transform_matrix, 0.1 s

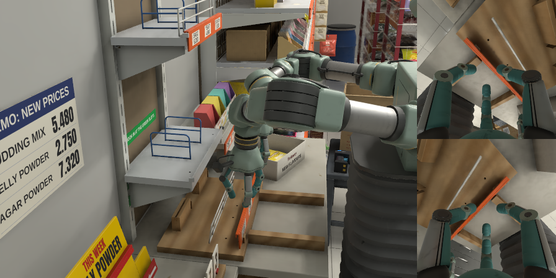R 489 -110 935, 5 6 -100, -98 -18 -6, 44, tips 0 -30 147, 26 15 146, -26 15 147. L 489 121 934, 5 -6 -100, 98 -17 6, 43, tips 0 30 146, 26 -15 146, -26 -15 147. Base. Camera 325 1193 1517, 22 -91 -36, -97 -22 -3
right matrix: 0.179 -0.983 0.051 0.489 -0.983 -0.176 0.059 -0.110 -0.049 -0.061 -0.997 0.935; gripper: 0.044; thumb: 0.000 -0.030 0.147; index: 0.026 0.015 0.146; middle: -0.026 0.015 0.147
left matrix: 0.174 0.983 0.052 0.489 0.984 -0.171 -0.055 0.121 -0.046 0.061 -0.997 0.934; gripper: 0.043; thumb: 0.000 0.030 0.146; index: 0.026 -0.015 0.146; middle: -0.026 -0.015 0.147
base: 0.000 0.000 0.000

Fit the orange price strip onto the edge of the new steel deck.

right matrix: 0.013 -1.000 0.004 0.486 -1.000 -0.013 0.006 -0.094 -0.006 -0.004 -1.000 0.903; index: 0.026 0.015 0.147; middle: -0.027 0.015 0.147
left matrix: 0.008 1.000 0.007 0.487 1.000 -0.008 0.001 0.106 0.001 0.007 -1.000 0.904; gripper: 0.044; middle: -0.026 -0.015 0.146
